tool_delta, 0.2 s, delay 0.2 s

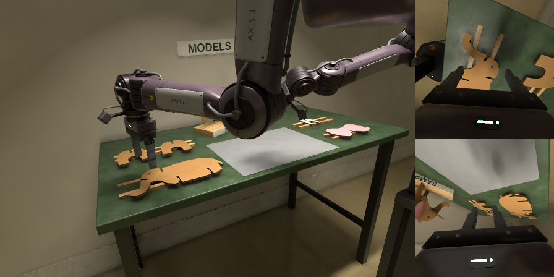R 122 233 730, -63 68 37, -20 31 -93, 34. L -205 276 611, 0 100 0, -61 0 79, 97. Base. Camera 363, -2 35 94, 100 7 0

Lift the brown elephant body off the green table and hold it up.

R487507504498465460500 L486509528500500527500 B500500500
